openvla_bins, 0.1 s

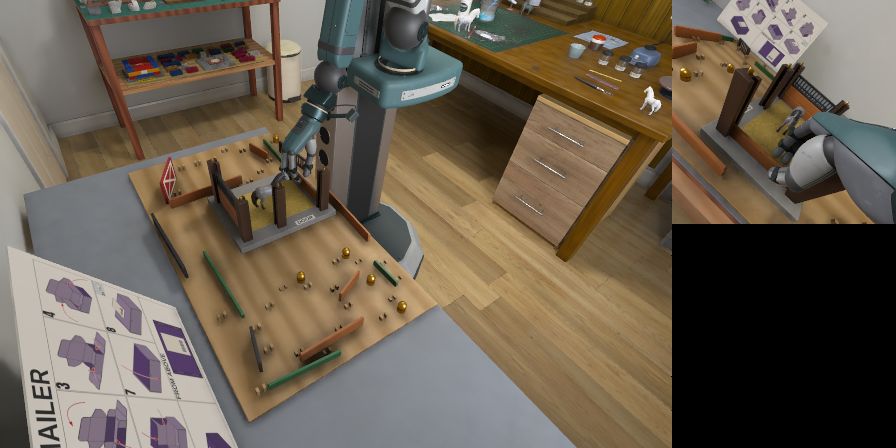R -86 -122 959, 1 77 64, -75 42 -50, 14, tips 15 33 124, 23 61 125, 6 61 125. Base. Camera 653, 6 -71 -70

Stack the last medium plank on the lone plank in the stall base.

129 118 117 128 127 126 36 128 128 128 128 128 128 128 128 128 128 128 128
